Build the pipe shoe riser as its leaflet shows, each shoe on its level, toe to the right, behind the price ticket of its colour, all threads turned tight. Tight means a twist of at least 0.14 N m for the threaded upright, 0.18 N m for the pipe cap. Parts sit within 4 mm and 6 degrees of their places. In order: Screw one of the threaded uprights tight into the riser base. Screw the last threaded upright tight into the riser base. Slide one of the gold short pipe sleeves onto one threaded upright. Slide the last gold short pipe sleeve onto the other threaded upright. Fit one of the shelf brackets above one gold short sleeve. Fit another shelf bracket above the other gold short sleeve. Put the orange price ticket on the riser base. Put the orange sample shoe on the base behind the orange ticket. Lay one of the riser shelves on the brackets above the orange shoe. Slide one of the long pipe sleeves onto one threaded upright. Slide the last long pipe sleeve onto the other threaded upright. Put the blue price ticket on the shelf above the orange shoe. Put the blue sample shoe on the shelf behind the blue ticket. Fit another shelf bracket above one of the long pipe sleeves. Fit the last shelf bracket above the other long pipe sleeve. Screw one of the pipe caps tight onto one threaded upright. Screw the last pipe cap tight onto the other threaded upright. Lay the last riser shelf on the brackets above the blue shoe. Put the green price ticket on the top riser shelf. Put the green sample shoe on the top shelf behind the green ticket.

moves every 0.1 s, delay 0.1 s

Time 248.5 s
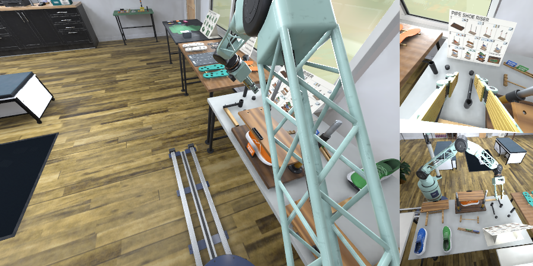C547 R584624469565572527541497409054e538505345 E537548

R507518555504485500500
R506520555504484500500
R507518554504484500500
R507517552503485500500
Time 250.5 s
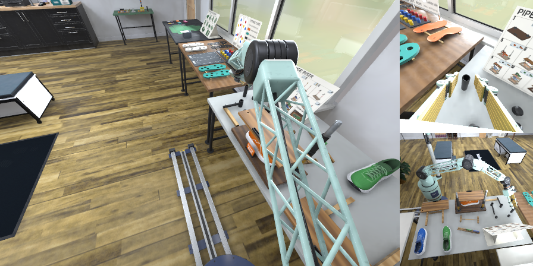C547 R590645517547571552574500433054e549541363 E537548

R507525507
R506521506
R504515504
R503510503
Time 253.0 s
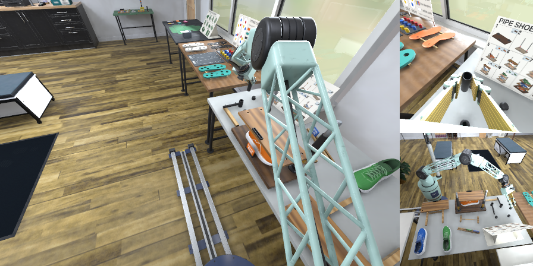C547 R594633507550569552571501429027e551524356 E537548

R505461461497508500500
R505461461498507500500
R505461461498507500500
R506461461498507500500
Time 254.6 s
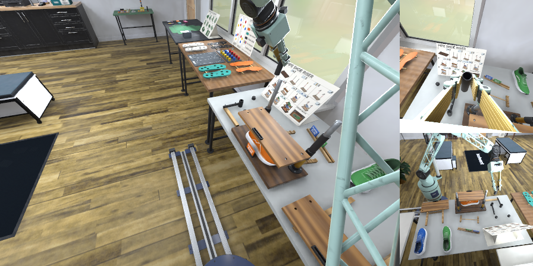C547 R603568443566571525534501406027e548467311 E537548

R503476476498518499500
R500487480499514498500
R497496483499511498500
R497502489499507499500
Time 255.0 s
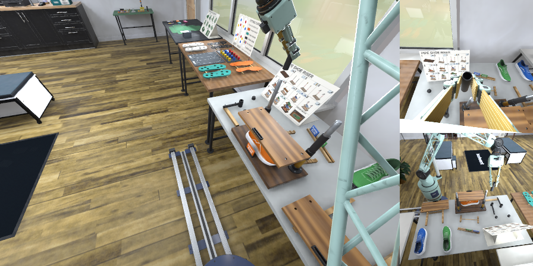C547 R605557432570571509512501401027e548467311 E537548

R497504493499504499500
R498503497499502500500
R499502499
hold
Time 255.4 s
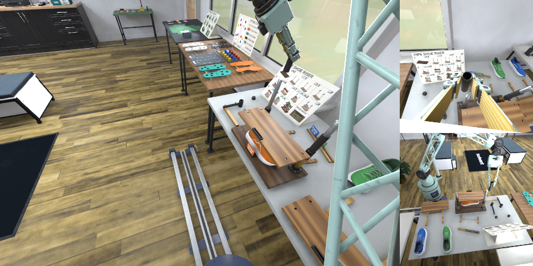C547 R603558429571570504505500400027e546467312 E537548

hold
hold
hold
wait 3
R494502493
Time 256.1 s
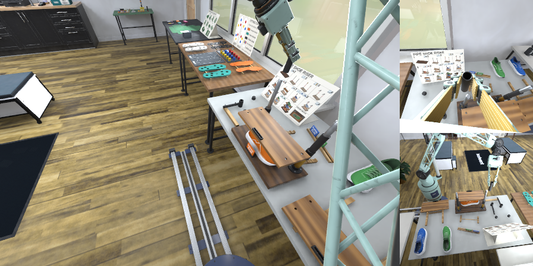C547 R603558429571571503505500400027e547468312 E537548

R488505486
R486507485
R490509490
R495511495499501502500
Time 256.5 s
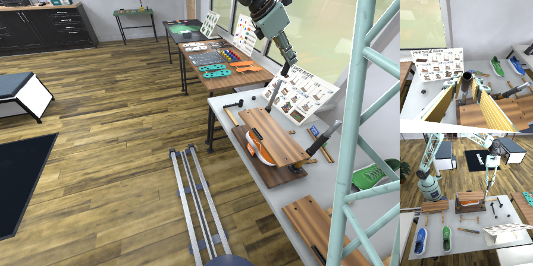C547 R599561424571570505506501400027e545465309 E537548

R498512498
R500511500
R500512500
R500519500
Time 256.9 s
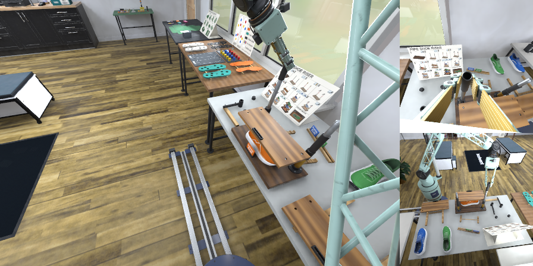C547 R598566423570571503505500400027e544466309 E537548

R500528500
R500537500
R499543500
R499545499
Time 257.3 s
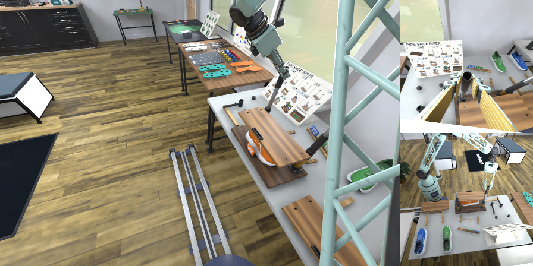C547 R599579423571571503505500400027e544469313 E537548

R499544499
R500543500
R500541500
R500534500
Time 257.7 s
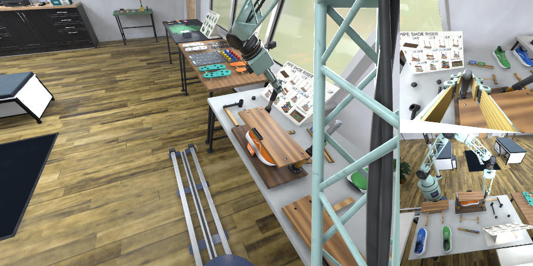C547 R599598423571570503505500400027e544475320 E537548

R500526499
R499518499
R499511500
hold
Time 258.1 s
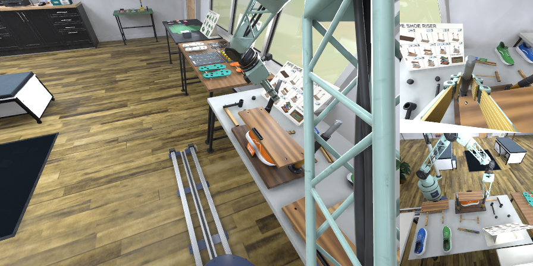C547 R598608423571571503505500400027e544479324 E537548

R500500500
hold
hold
R500500500500500500518
hold
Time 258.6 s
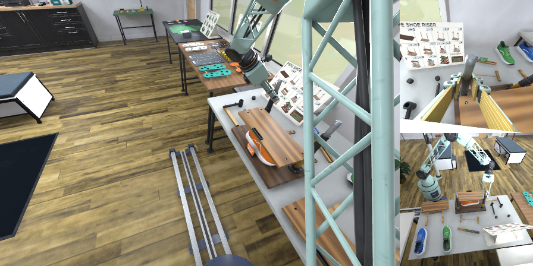C547 R599609423570571503505500400027e544479325 E537548

hold
hold
hold
hold
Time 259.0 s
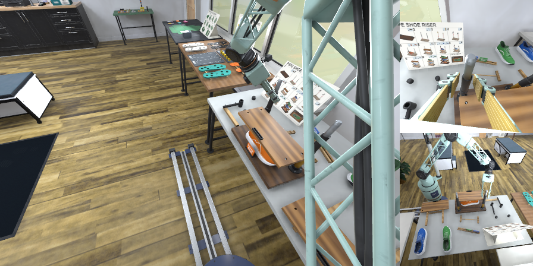C547 R599609423570571503505500400046e544479325 E537548

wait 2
R493490500
R485480499
R478471499
R477472502500502501500
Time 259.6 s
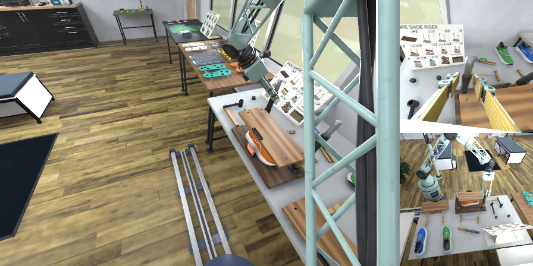C547 R594603423570571504505500400046e542478323 E537548

R477484513500507505500
R479499524500512510500
R484513532499514512500
R488518532500515512480
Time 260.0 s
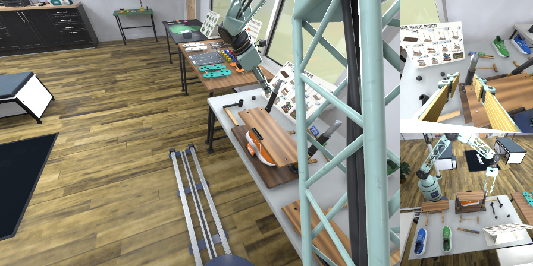C547 R585598429563578496494501400046e540479324 E537548

R495521531502515512500
R506522530503515512500
R523522525504515511500
R538522521504514509500
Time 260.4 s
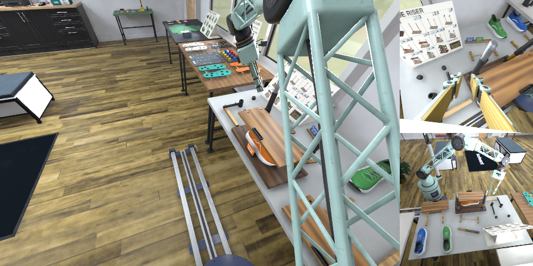C547 R584606442547587485472499404026e545497340 E537548

R550520513504512507500
R555517507503510505500
R558514502503508503500
R558514500502507501500
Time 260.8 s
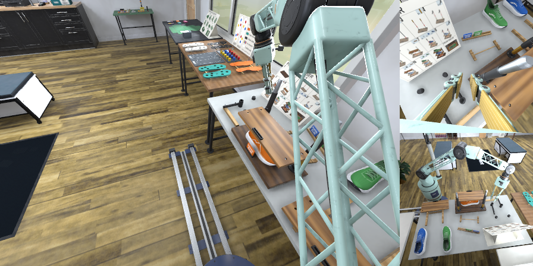C547 R604613447536591481455499411026e561509348 E537548

R556514496502507501500
R555514493503509501500
R555517489503512502500
R552518487504514503500
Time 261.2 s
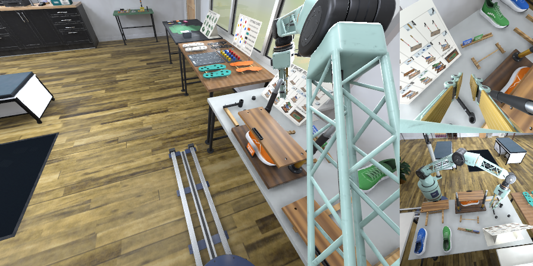C547 R628619445530593479444499417026e576516350 E537548

R550521485504516504500
R548521482505517504500
R544522482505517504500
R539519481506518504500
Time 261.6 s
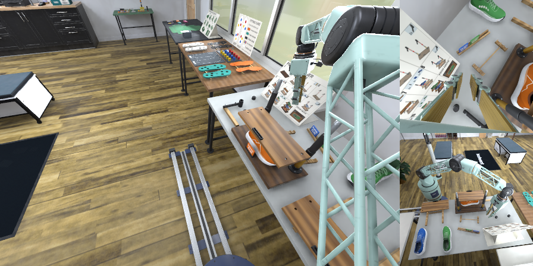C547 R648628438519596478426499433026e593521348 E537548

R535520481507518504500
R533521480507518504500
R531519480507517503500
R530519480507517503500
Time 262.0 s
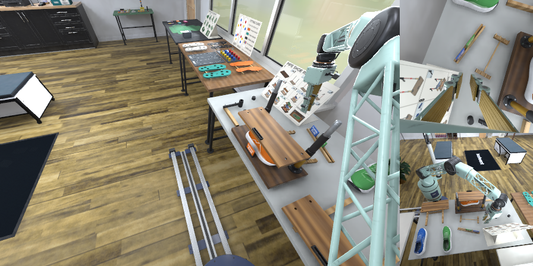C547 R663637430509598482411500455026e608521342 E537548

R527518479508518502500
R526520479508518502500
R524519480508517502500
R523517482507516501500
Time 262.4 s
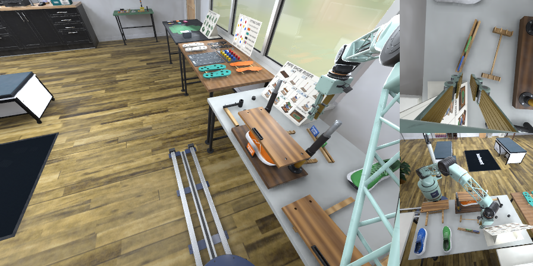C547 R674645422502600491402500479026e618517335 E537548

R518512485506513500500
R513509489505509500500
R508506492503506500500
R505504495
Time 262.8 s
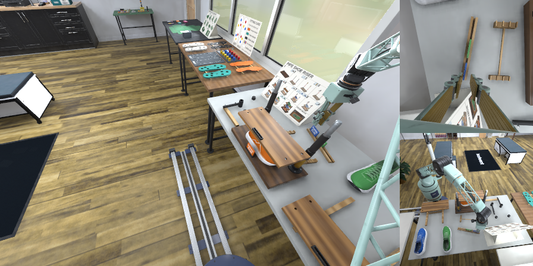C547 R681650416500600499400500496026e625513328 E537548

R502501498501502500500
R501501500500501500500
R500500500
hold
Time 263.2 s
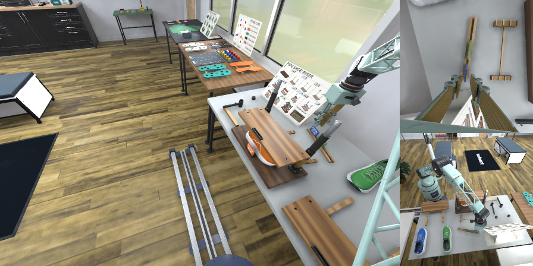C547 R682651415500600500400500499026e626512327 E537548

hold
hold
hold
R501510501
R502521502
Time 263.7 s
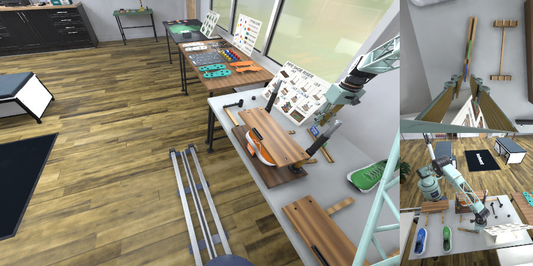C547 R682651415500600500400500499026e626512327 E537548

R502528502
R501525501501500499500
R501517501
R500511500
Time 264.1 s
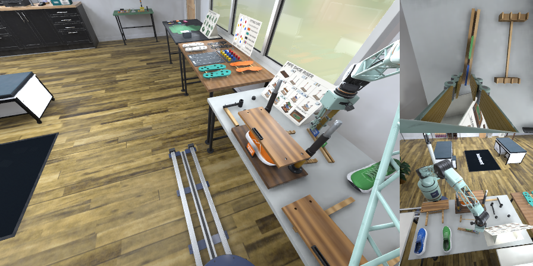C547 R683662416500600500400500499026e627518330 E537548

R500506500
hold
hold
R500499500500500500474
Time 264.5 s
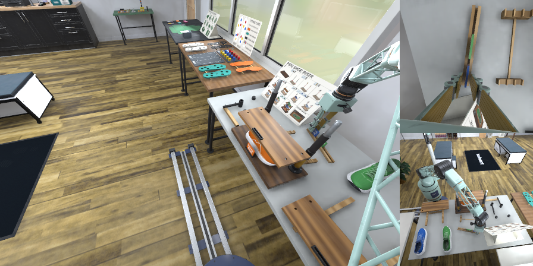C547 R683664416500600500400500499026e628519330 E537548

hold
hold
hold
hold
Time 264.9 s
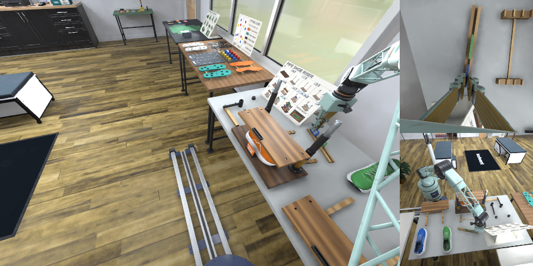C547 R683664416500600500400500499005e628519330 E537548

hold
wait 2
R500489500
R499478500
R495467499
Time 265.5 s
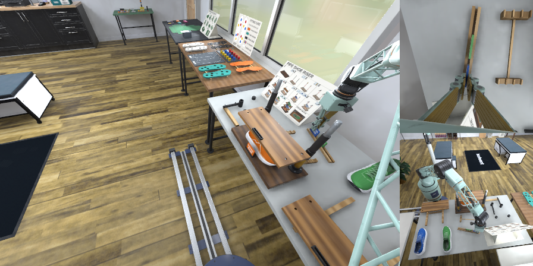C547 R683661416501600500400501499004e627518330 E537548

R489467497
R474470492499499500500
R459476488499498500500
R451479486499497500500
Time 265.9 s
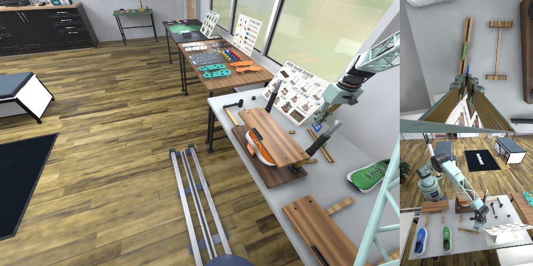C547 R675648413501600501400501498004e622507326 E537548

R451479485499497501500
R452478485498497502500
R453476485498497502500
R454474485498496502500
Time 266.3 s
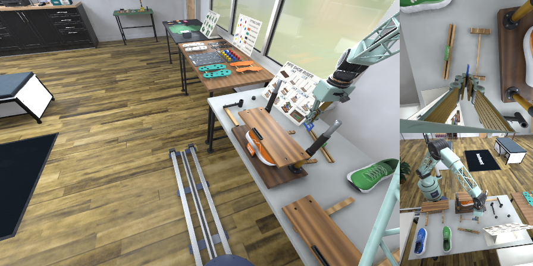C547 R655639407502600502400502494004e609491320 E537548

R455472484498496502500
R457470484498495502500
R458468484498494502500
R460465484498493502500
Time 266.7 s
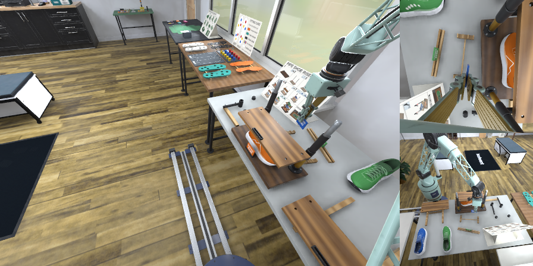C547 R637627400502600502401502488004e596477312 E537548

R461465484498493501500
R460466484498494501500
R458470483498494501500
R455476482498494502500
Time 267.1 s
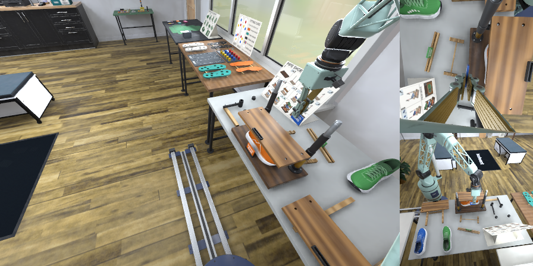C547 R620613393503600502402503479004e585464301 E537548

R453482482498495502500
R451489482498496502500
R449495481499496501500
R449501481
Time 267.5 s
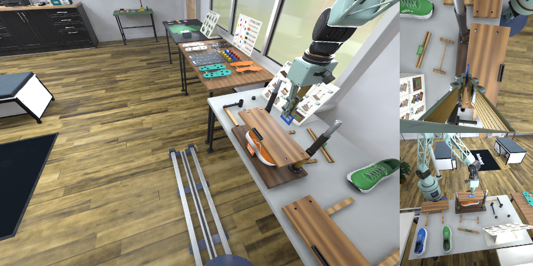C547 R600607385502600501404503472004e573456292 E537548

R449506482499498501500
R452509483
R456510485
R465509488
